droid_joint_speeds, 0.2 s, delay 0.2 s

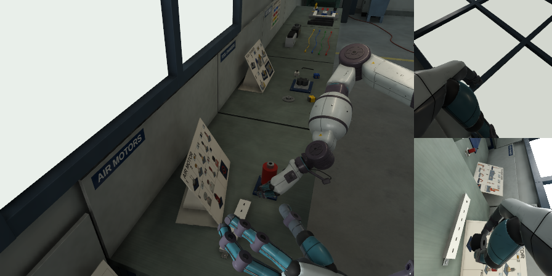R joints 116 41 -125 127 14 -51 42, 644 -61 163, 64 -26 -73, 38 92 1, 20, tips 21 30 153, 23 85 154, 9 56 78. L joints 31 26 37 134 49 -49 70, 569 455 602, 79 -59 18, -50 -77 -39, 119, tips 21 14 152, 30 -130 154, 6 -130 154. Torso joints 532. Base. Camera 524 792 1003, 32 -75 -58, -93 -37 -2

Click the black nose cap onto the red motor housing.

[0.24, 0.69, -0.06, 0.02, 0.39, 0.64, -0.87, 0.96, 0.000, 0.000, 0.000, 0.000, 0.000, 0.000, 0.000, 0.000, 0.000, 0.01, 0.00, 0.00, 0.01, -0.01, -0.01, 0.01, 0.00, 0.000, 0.000, 0.000, 0.000, 0.000, 0.000, 0.000, 0.000, 0.000, -0.003, 0.000, 0.000, 0.00]
